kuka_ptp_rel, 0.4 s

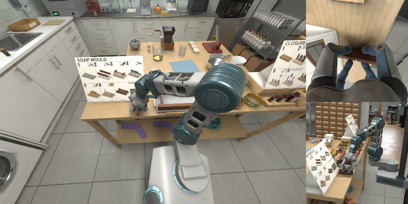R joints -14 -48 -9 133 0 36 -92, 383 337 39, 16 30 -94, -90 44 -1, 44, tips 0 -32 157, 31 0 157, 0 32 157, -31 0 158. Torso joints 522. Base. Camera 13 174 605, 59 9 -80, 15 -99 0

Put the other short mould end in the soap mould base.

PTP_REL {A1 -0.01, A2 0.03, A3 0.21, A4 0.14, A5 -0.01, A6 -0.33, A7 -0.01}
GRIP(38.2)
SET_thumb({thumb_x 0.0, thumb_y 4.7, thumb_z -0.1})
SET_index({index_x -5.4, index_y 0.0, index_z -0.1})
SET_middle({middle_x 0.0, middle_y -4.1, middle_z -0.1})
SET_ring({ring_x 4.8, ring_y 0.0, ring_z -0.1})
